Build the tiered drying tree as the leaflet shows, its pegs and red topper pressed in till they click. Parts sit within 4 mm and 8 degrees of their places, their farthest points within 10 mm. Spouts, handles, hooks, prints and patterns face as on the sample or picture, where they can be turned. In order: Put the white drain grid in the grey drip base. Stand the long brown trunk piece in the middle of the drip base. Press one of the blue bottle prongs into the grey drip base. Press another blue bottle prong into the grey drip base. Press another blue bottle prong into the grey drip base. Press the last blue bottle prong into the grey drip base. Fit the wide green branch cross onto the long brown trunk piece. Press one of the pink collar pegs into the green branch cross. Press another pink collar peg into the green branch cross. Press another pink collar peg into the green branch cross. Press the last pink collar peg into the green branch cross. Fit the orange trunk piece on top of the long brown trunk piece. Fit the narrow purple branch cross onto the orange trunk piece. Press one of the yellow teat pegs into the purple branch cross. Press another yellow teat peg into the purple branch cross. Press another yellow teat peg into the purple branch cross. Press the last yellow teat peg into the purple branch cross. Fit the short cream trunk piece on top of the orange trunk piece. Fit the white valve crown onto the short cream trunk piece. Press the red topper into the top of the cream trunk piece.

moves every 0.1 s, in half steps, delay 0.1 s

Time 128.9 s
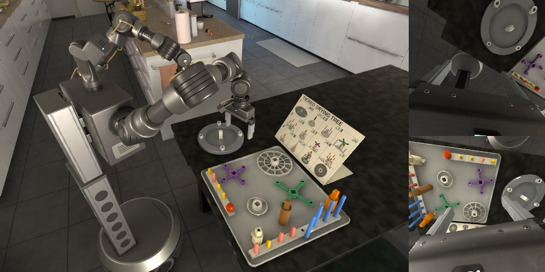C539 R529662455500600500434500575110e491580406 L470668535500600500566500425110e409579557

hold
R500496500 L500498500
R500490500e500490500 L500490500e500490500
R500480500e500480500 L500480500e500480500
R498468501e502468499 L498468501e501466502
R497460499e502458499 L498460501e501458502
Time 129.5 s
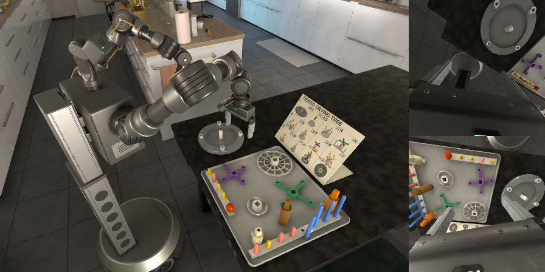C539 R529659455500600500434500575110e491577406 L470665535500600500566500425110e409575557

R498448501e500450500 L498448501e500450500
R500440500e496446502 L500440500e497446497
R500438500e494446502 L500438500e494446496
R500444500e496448502 L500444500e497450497
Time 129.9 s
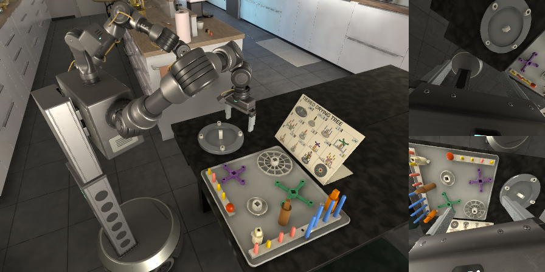C539 R529651455500600500434500575110e491569406 L470657535500600500566500425110e409568557

R498450501e498450501 L498450501e500452500
R500456500e502454499 L500456500e501454502
R500454500e502454499 L500454500e500452500
R500452500e500452500 L500452500e500452500
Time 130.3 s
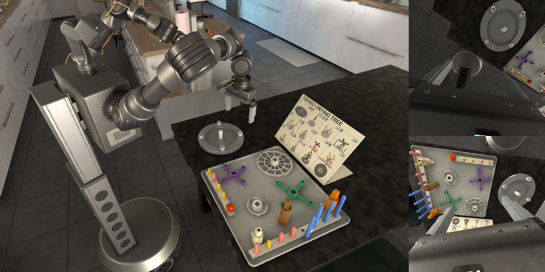C539 R529640455500600500434500575110e491558406 L470646535500600500566500425110e409557556

R498452501e500452500 L500452500e500452500
R498450501e500452500 L498452501e500452500
R498454501e500454500 L498454501e500454500
R500456500e500454500 L500454500e500454500
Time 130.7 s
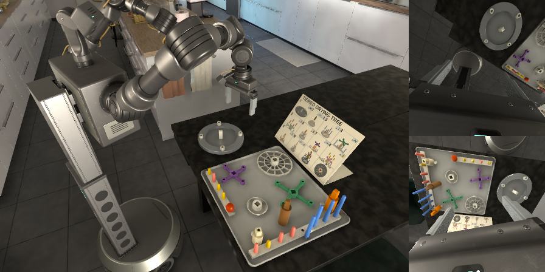C539 R529632455500600500434500575110e491551406 L470638535500600500566500425110e409550556

R500454500e500452500 L500454500e500454500
R500454500e502454499 L500456500e501454502
R500452500e502452499 L498454501e501452502
R500450500e500452500 L498450501e500450500
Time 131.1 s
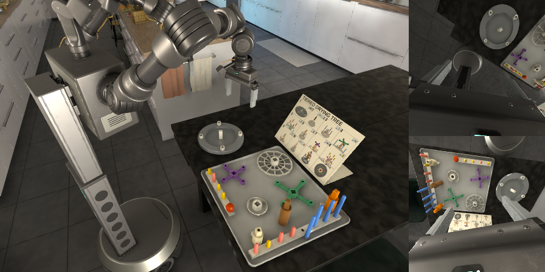C539 R529622455500600500434500575110e491540406 L470628535500600500566500425110e409539556

R498450501e500452500 L500450500e500452500
R498452501e498452501 L500450500e500452500
R498452501e500452500 L500452500e500452500
R500452500e500452500 L500452500e500452500
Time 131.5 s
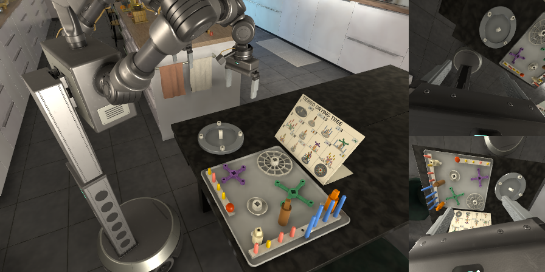C539 R529614455500600500434500575110e491533406 L470620535500600500566500425110e409532556

R500452500e500452500 L498452501e500452500
R500454500e500454500 L498454501e500454500
R500458500e502456499 L498458501e501456502
R500468500e506462498 L500468500e506462504
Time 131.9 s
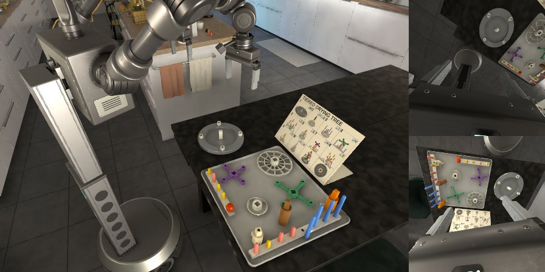C539 R529604455500600500434500575110e491522406 L470610535500600500566500425110e409521556

R498480501e506474498 L500480500e505474502
hold
R500498500
hold
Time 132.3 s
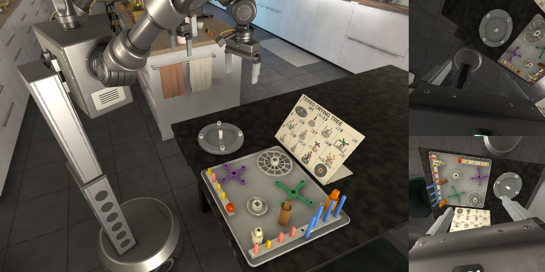C539 R528601455500600500434500575110e491519405 L470607535500600500566500425110e410517557

hold
hold
hold
B500500496
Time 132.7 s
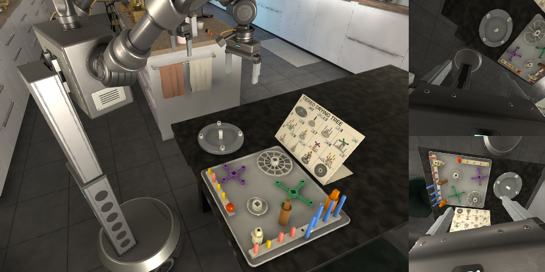C539 R529601455500600500434500575110e491519405 L470607535500600500566500425110e410517557

B500500489
B500500481
B500500473
R500500496 L500498496 B500500466
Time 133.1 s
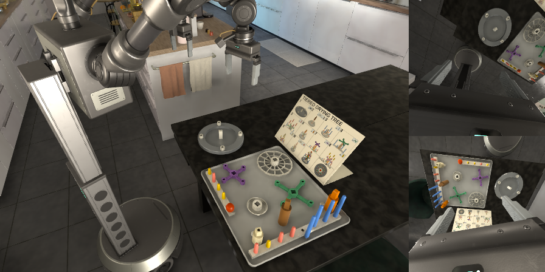C539 R528601451500600500436500577110e489519402 L471607533500600500564500423110e412517556

B500500458
R498500496 B500500453
L499500498 B500500446
R497498499 B500500440
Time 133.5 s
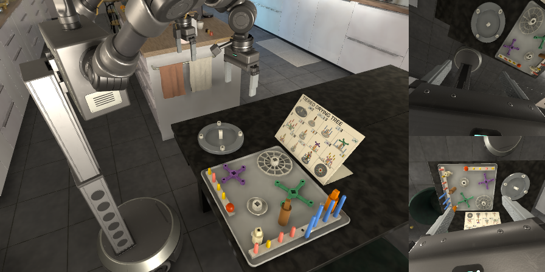C539 R524601434500600500445500584110e480519390 L477607521500600500555500416110e420517551

B500500434
B500500430
R498500496 B500500426
L499498498 B500500421
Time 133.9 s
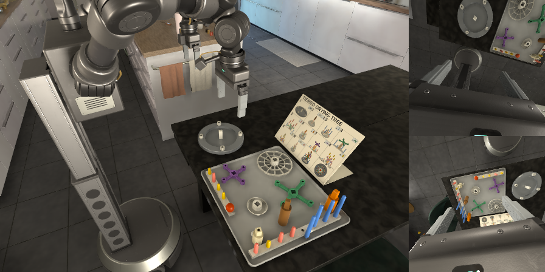C539 R512601402500600500464500593110e457519366 L484607497500600500536500407110e437517537

B500500418
B500500415
B500500414
B500500411
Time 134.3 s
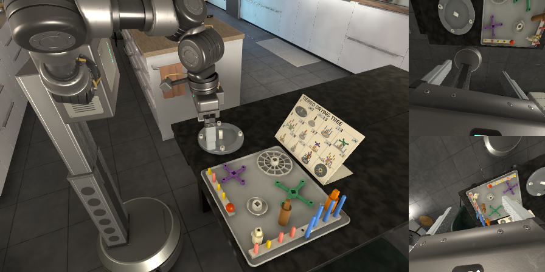C539 R491601371500600500487500599110e428519349 L486607470500600500513500401110e449517520

B500500411
B500500412
L498500501 B500500412
B500500412
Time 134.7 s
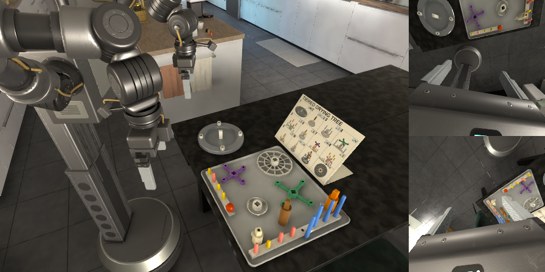C539 R465601347500600500509500600110e403519341 L482607445500600500491500400110e456517504

B500500414
B500500418
B500500421
B500500424
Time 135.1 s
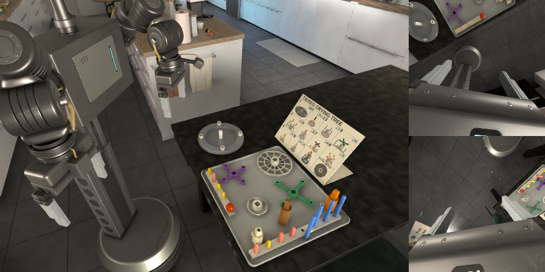C539 R430601329500600500533500594110e369519337 L471607419500600500467500406110e460517483

B500500429
B500500435
B500500440
L502500504 B500500446
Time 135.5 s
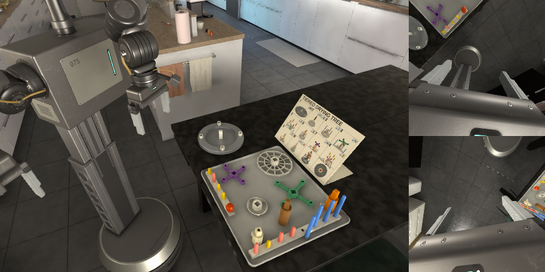C539 R399601320500600500552500586110e340519341 L457607400500600500448500414110e460517464

R503498503 B500500452
B500500459
B500500466
B500500473
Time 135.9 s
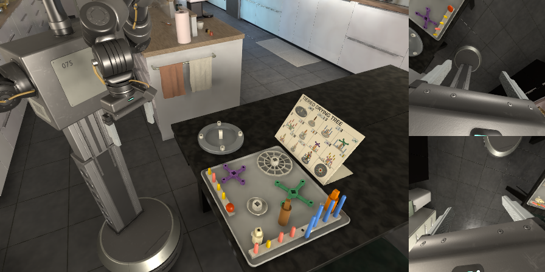C539 R377601318500600500563500578110e322519346 L445607389500600500437500423110e457517452

R503500501 B500500481
L503498501 B500500489
R504500500 L503500503
hold
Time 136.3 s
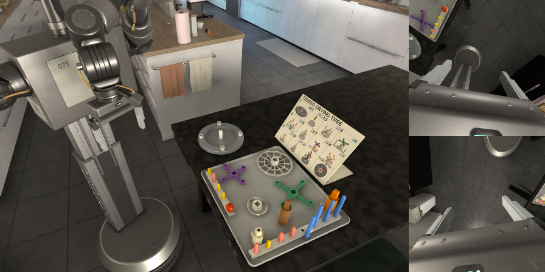C539 R367601318500600500568500574110e314519350 L440607385500600500432500427110e456517447

L503500503
hold
hold
hold
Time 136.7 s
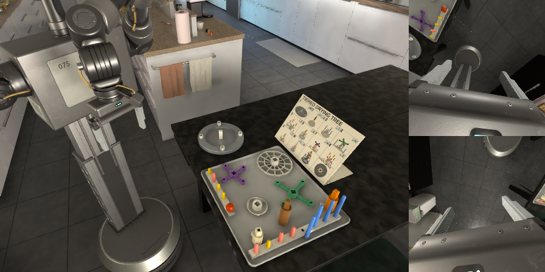C539 R368601318500600500568500573110e314519350 L441607385500600500432500427110e456517447

B502500500
B510500502
B525500504
B540500507
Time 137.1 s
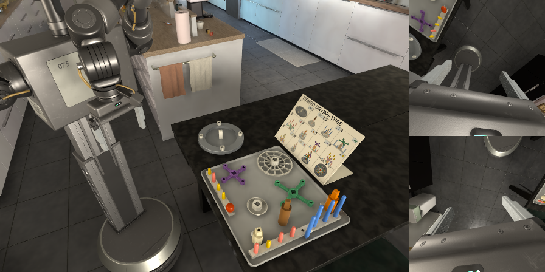C539 R369600317501600500568500574110e318519346 L441606384500600500432500426110e459517445

B552500509
B559501511
B562501511
B558501509
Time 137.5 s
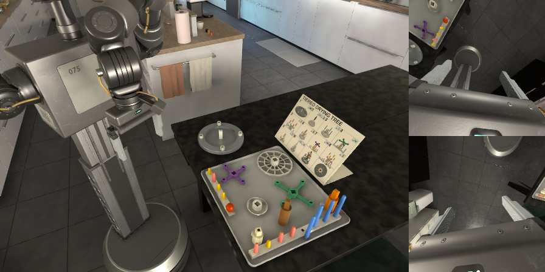C539 R387601304500600500566500575110e333519334 L458607373500600500434500425110e472517435

B550500506
B538500506
B523500504
hold
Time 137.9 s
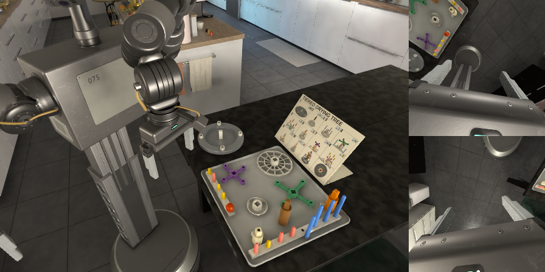C539 R409601288500600500564500577110e354519318 L478607359500600501436500423110e490517422

hold
hold
hold
hold
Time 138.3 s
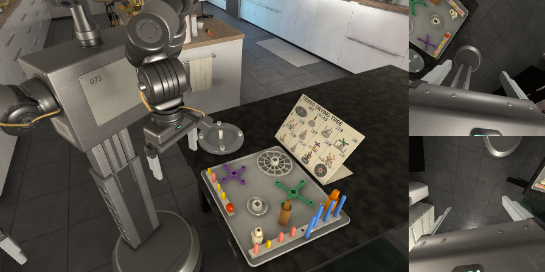C539 R408601289500600500564500577110e354519318 L478606360500600500436500423110e491517422

hold
hold
hold
hold
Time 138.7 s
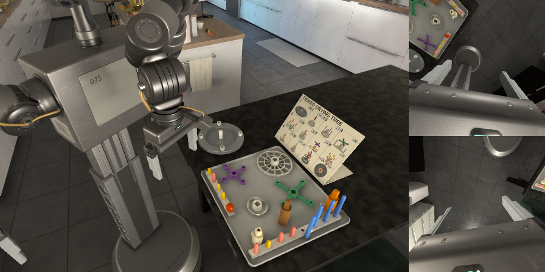C539 R409601288500600500564500577110e354519318 L479607359500600500436500423110e491517422

hold
B500500503
B500500509
B500500517
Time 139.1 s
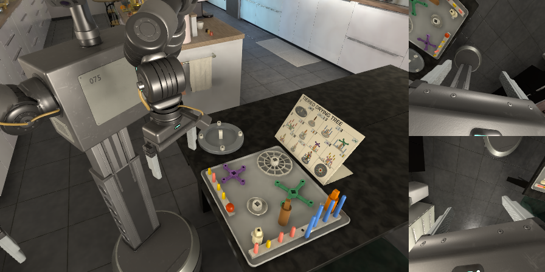C539 R409601289500600500564500577110e354519318 L478606360500600500436500423110e491517422

B500500524
L503500503 B500500532
R503498503 B500500539
R503498503 B500500546
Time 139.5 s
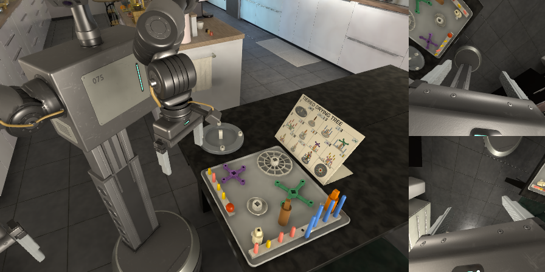C539 R419601289500600500559500581110e362519315 L484607364500600500441500419110e492517428

B500500551
R503500501 L503500501 B500500558
B500500563
L502500504 B500500569
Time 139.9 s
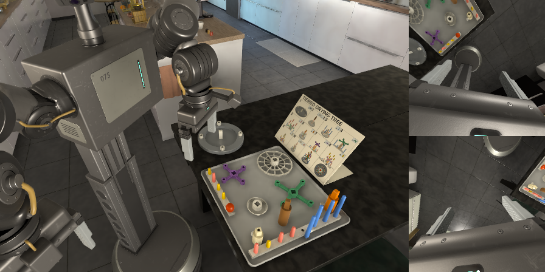C539 R442601293500600500547500588110e382519310 L495607377500600500453500412110e494517441

R502498504 B500500574
B500500578
B500500581
B500500584
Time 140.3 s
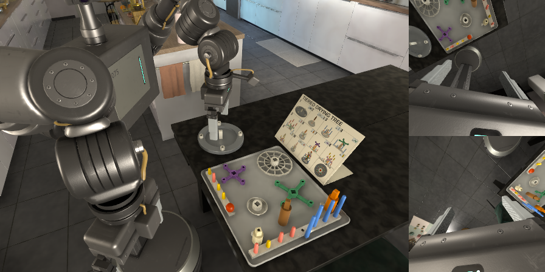C539 R473601304500600500527500596110e411519308 L508607397500600500473500404110e493517459

B500500587
B500500587
B501500588
L499498503 B501500589
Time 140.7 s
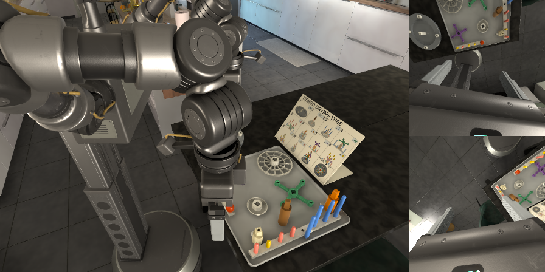C539 R506601325500600500503500600110e445519314 L517607423500600500497500400110e488517481

B500500589
B500500587
B500500585
B500500583
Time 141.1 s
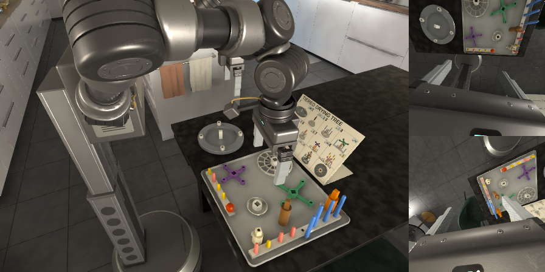C539 R537601358500600500475500597110e484519333 L519607456500600500525500403110e473517505

B500500581
B500500576
B500500572
B500500567
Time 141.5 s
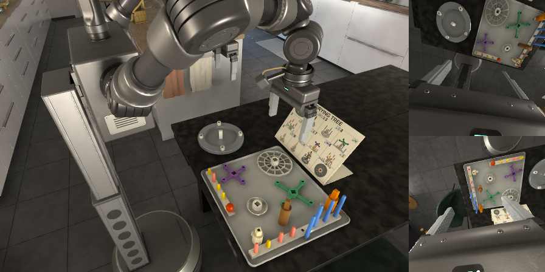C539 R552601386500600500456500590110e502519348 L515607479500600500544500410110e462517516

B500500562
L499500498 B500500556
B500500549
B500500543
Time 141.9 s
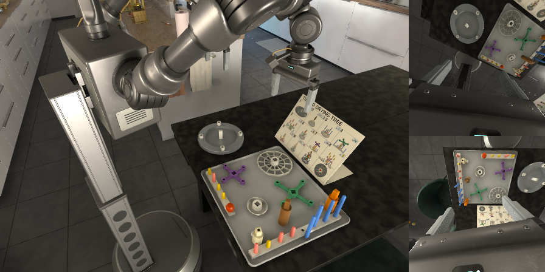C539 R560601414500600500440500580110e519519367 L507607498500600500559500420110e449517525

B500500535
R500500496 B500500529
B500500521
B500500514
